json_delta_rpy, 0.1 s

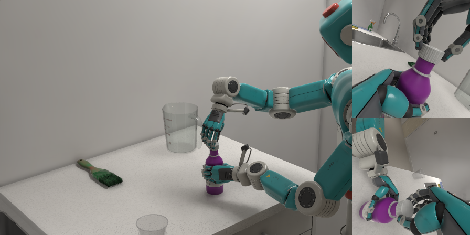R 405 -85 150, 14 -4 -99, 26 97 0, 23, tips 9 14 82, 14 47 83, 2 46 83, -8 40 80, -18 41 72. L 412 -95 75, 41 -89 -20, -91 -42 0, 37, tips 10 -6 82, 13 -52 83, 2 -52 83, -8 -56 80, -19 -56 72. Camera 310 1392 769, 13 -93 -34, -99 -12 -4

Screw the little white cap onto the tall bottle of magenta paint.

{"right": {"position": {"x": -0.8, "y": 0.2, "z": -0.8}, "grip": 0.12}, "left": {"grip": 0.34}}
